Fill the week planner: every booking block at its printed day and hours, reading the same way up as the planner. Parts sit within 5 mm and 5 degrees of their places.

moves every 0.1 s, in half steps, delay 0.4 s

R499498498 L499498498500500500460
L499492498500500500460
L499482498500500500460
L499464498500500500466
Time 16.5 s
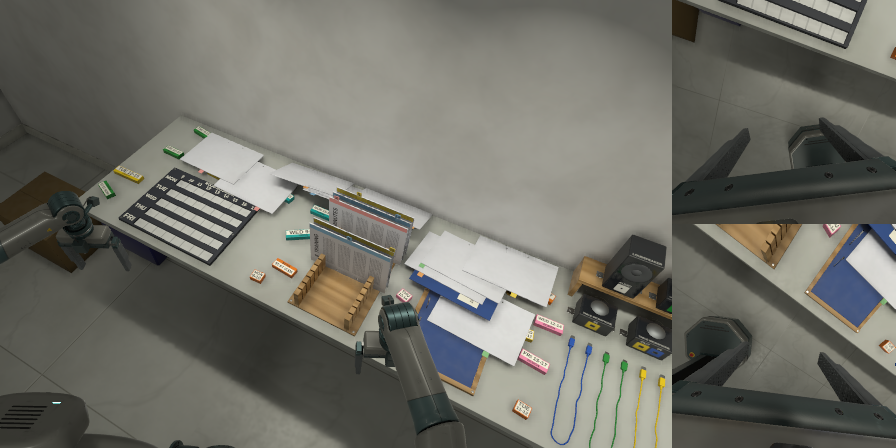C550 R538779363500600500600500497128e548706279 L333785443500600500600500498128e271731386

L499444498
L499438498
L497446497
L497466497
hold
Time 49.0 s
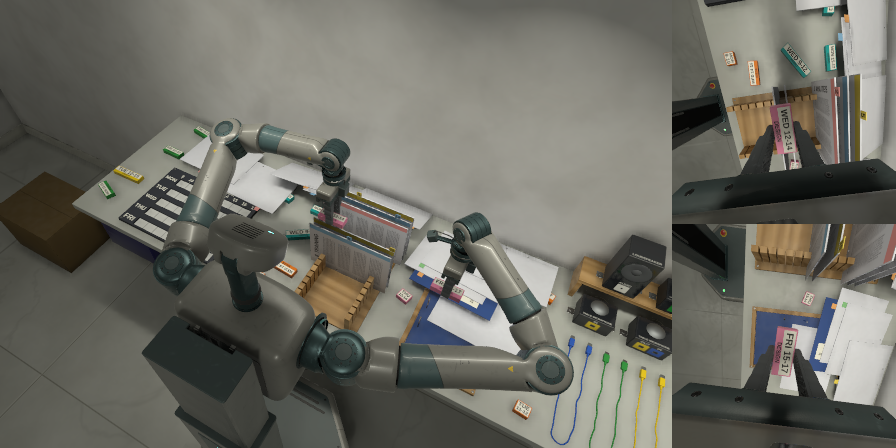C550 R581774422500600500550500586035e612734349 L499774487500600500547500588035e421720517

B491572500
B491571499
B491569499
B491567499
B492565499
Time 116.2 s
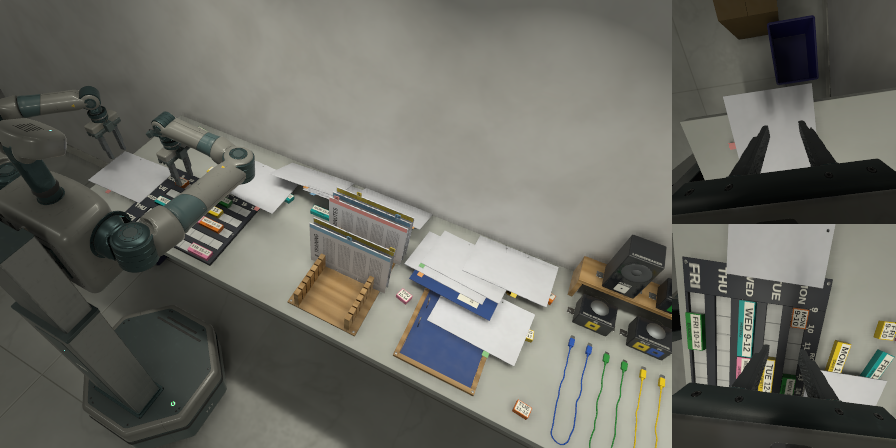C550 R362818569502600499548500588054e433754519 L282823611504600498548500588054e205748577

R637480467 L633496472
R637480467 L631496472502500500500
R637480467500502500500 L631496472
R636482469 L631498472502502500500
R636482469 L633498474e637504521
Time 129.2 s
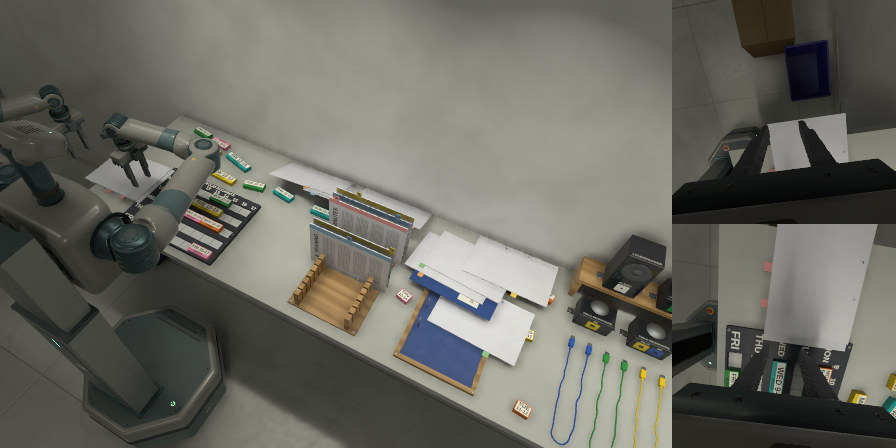C550 R316818567500600500547500588054e395757536 L244818605500600500548500588054e178747551

B516527501
B521537501
B522538501
B518531500
B510517500
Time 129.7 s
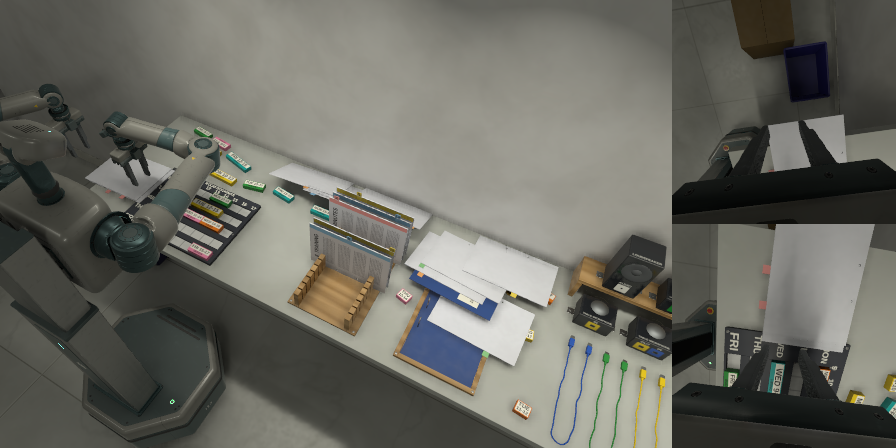C550 R315817569500600501547500588054e394757538 L242817608500600500548500588054e177747553

hold
hold
hold
hold
hold
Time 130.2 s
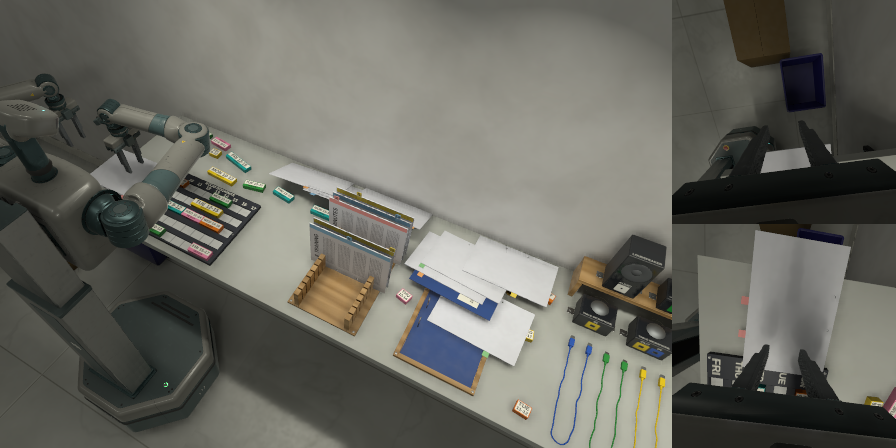C550 R304818586500600500547500588054e384757555 L231818624501600499548500588054e166747570

hold
hold
hold
hold
hold
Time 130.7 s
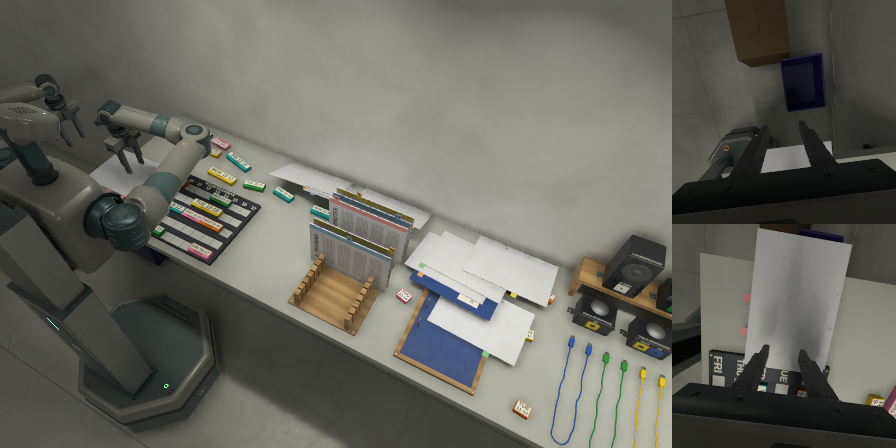C550 R305818585500600500547500588054e384757554 L232818624500600499548500588054e167747569

R502498499 L502498499500500500460
R511498499 L510498501502500499460
R523500500 L523498506507500498460
R545500503 L544498513509502496479
R569502505500502500500 L567500519509504496500
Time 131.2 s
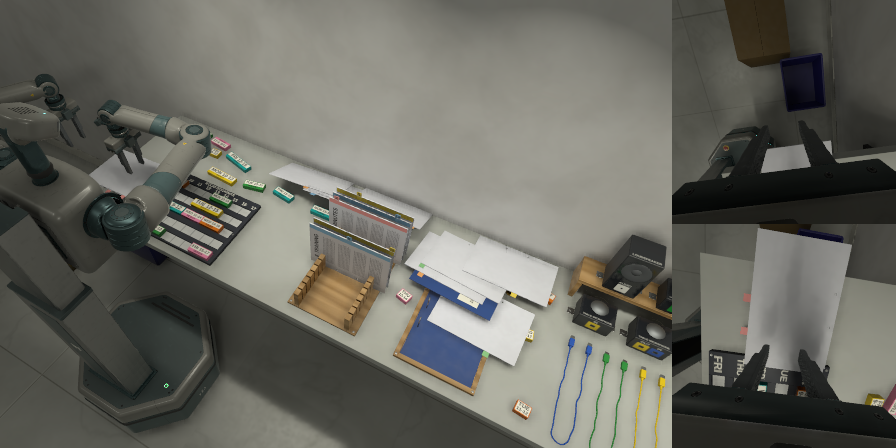C550 R305818585500600500547500588054e384757554 L232818623500600500548500588052e167747569

R595504510 L592500528509504496500
R617506511500504500500 L611502535509504496500
R628508514500504500500 L622502538510504494500
R633506514500504500500 L628502539510504494500
R635506514500504500500 L628502539510504494500
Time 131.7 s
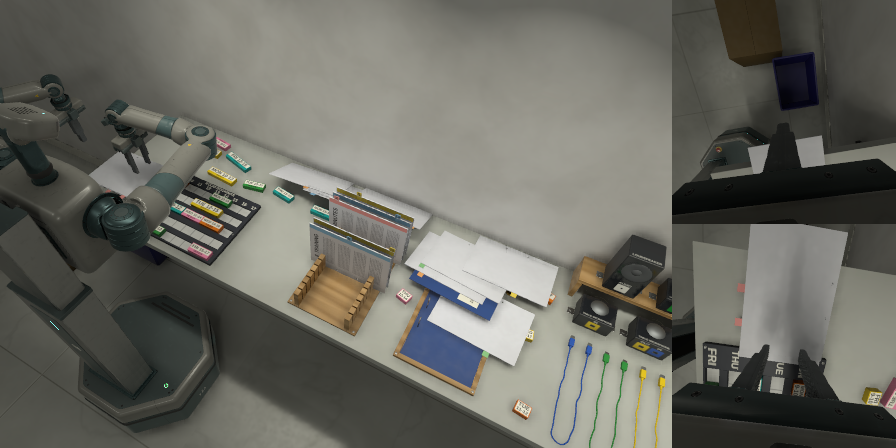C550 R313818586500600500548500588054e389757553 L240818626502600504549495587000e169747572

R635506514 L628504539509506496500e593510573
R635508514500504500500 L628504539509506496500e601506572
R635508514 L630502542509506496500
R635506514500504498500e569496450 L630500542510504494500
R633506514500504498500e562492452 L630502540510504494500
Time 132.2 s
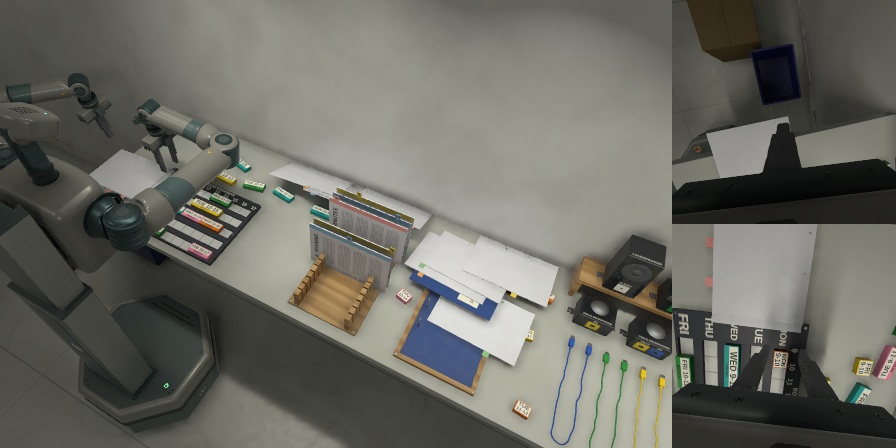C550 R343820590500600500550500587054e414758542 L269819636506599511551488585000e188750592

R629508513500504498500 L628502539512504495500
R619512512 L628502539511506497500
R597520508 L628502539511506497500
R569528505500502500500 L630502540509506496500
R537532501 L628502539510504494500
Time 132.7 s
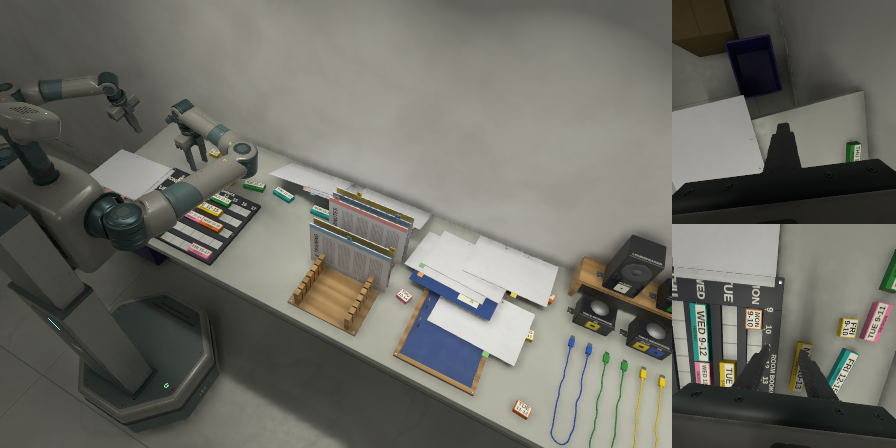C550 R372822594500600500552500585054e429758531 L296820646509598517554481582000e210752605

R515528500 L628502539510504494500
R504518499 L628502541512504495500
L628502541511506497500
L622502538
L611506533506504500500
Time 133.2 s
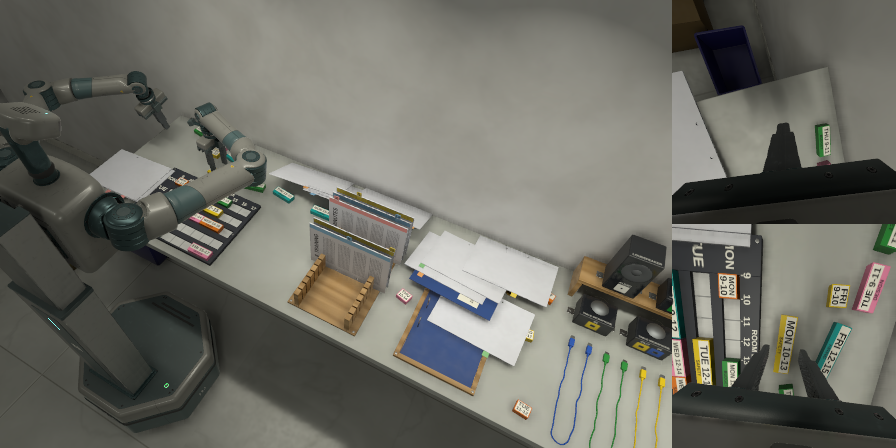C550 R386828596500600499553501585054e434760526 L324822655513597523556474579000e235754612

L587514524
L560524517502502499500
L530528510
L512526503
L502516499
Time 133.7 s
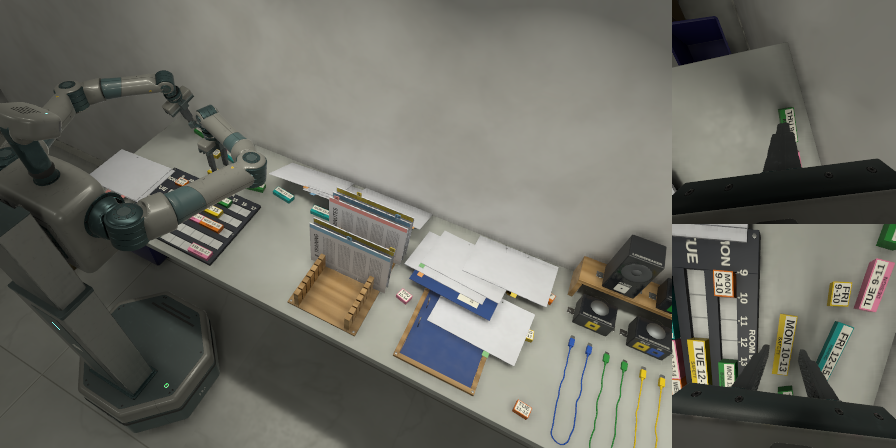C550 R386829596500600500554500584054e434761526 L347823663514595526558470576000e256755614

hold
L500500498
hold
hold
R499508498 L500508502
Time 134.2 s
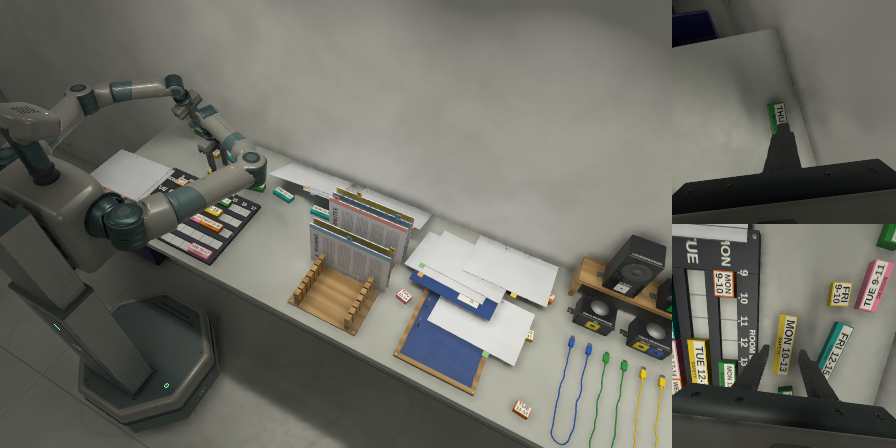C550 R386829596500600500554500584054e434761526 L353828665515595527559470575000e265758613

R499518498 L501518504502500500500
R499536496 L504532507
R500546498 L506540510
R500546498 L504538507
R500536498 L503528503
R499520498 L499512498
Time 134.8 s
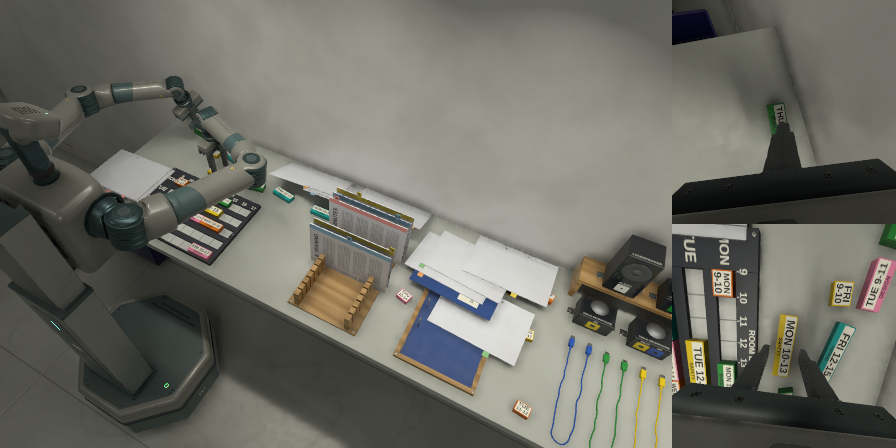C550 R386831596500600500554500584054e434762526 L353831666515595527559469575000e265759613

R499508498502500500460 L493506488
R499502498502500500460 L487506478
R500500498500500500460 L481506468
R500498498500500500490 L479506462
R500498500500500500490 L477506461
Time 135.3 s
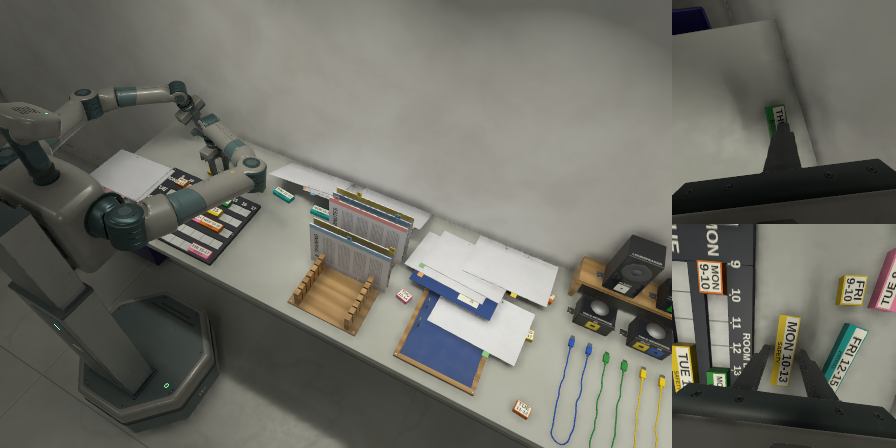C550 R386839596500600500554500584054e433767525 L354836667515595528559469575000e267763612

R500498500500500500490 L479506468
L484504475
R500488498 L490494483497500503500
R499476498 L494482490495500505500
R499450496 L498470493490500506500
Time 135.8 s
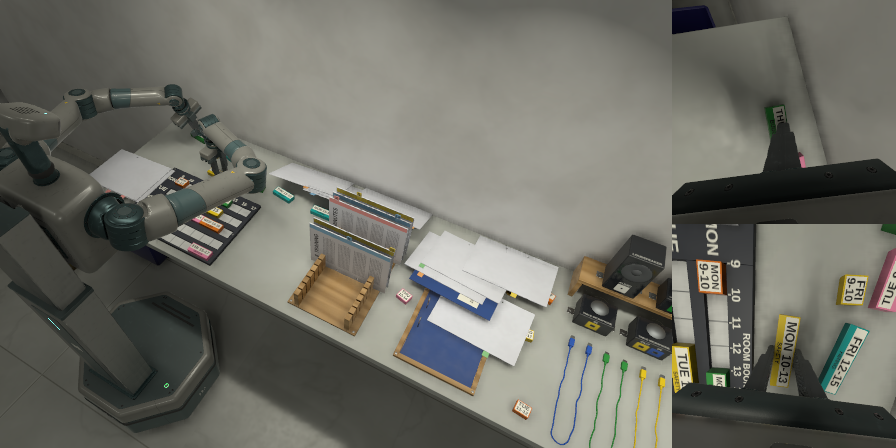C550 R386839596500600500554500584035e433767525 L350836660515595528559468575000e260763612

R494428490e508458502 L498462493485500509540
R482418473500498500500 L498464491481500512540
R465426450500496500500 L496470491476500514540
R448450423500494500500 L494482490469500517523
R438474404500492500500 L494488490466500518500
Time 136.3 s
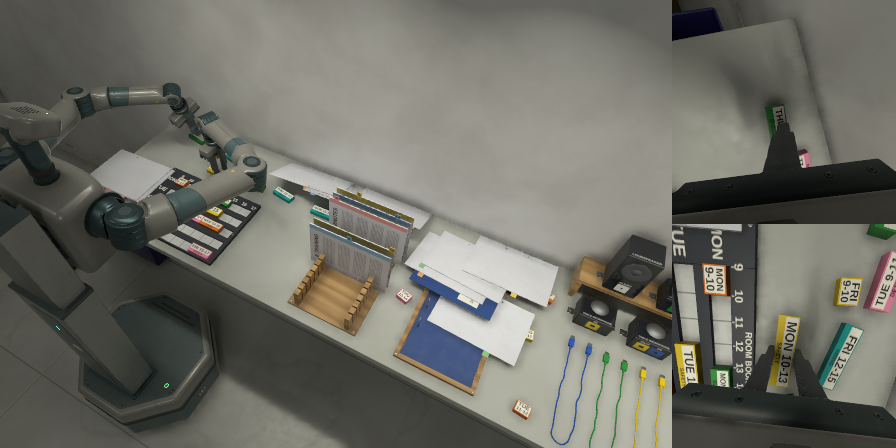C550 R386833596500600500554500584035e434763525 L349833659512596523559474576000e261760613

R437490401498492500500 L497494489474500514500
R444498411498492501500
R455498433
R468498455
R482498475
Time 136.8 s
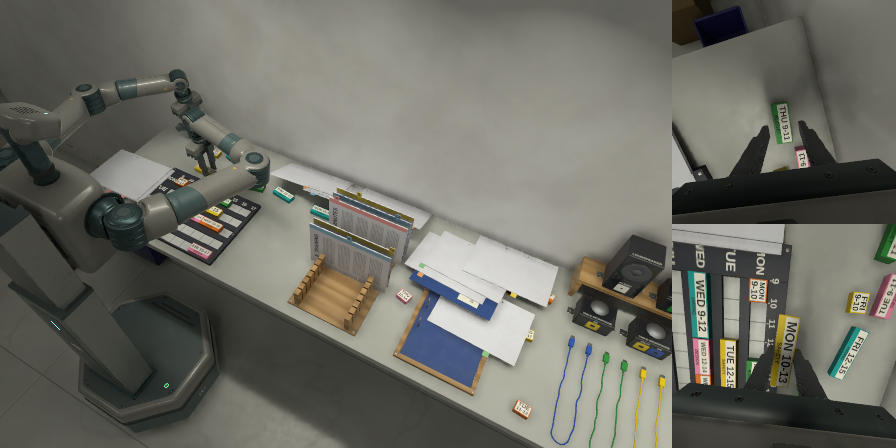C550 R376823580500600501550499587035e438759522 L348829657501600502561498579053e274757612

R493500488
hold
hold
hold
hold
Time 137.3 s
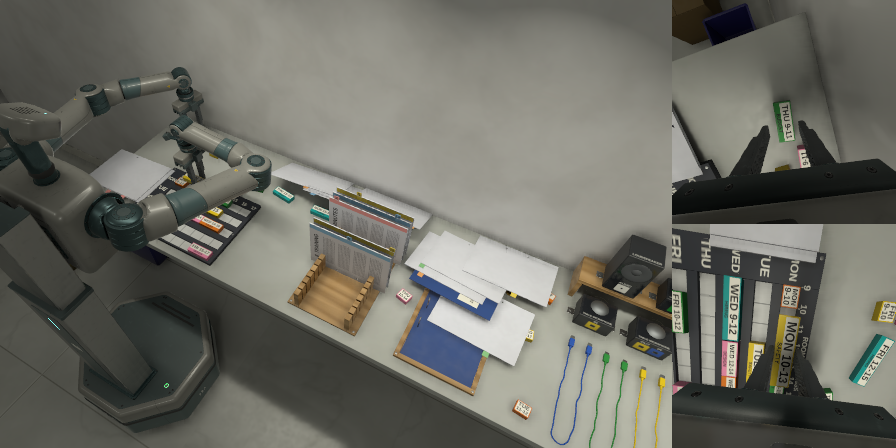C550 R370823571500600500548500588035e438760522 L348829657500600500561500579053e276757611

hold
L498498500
R498498500 L496498499
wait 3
R499498498
hold
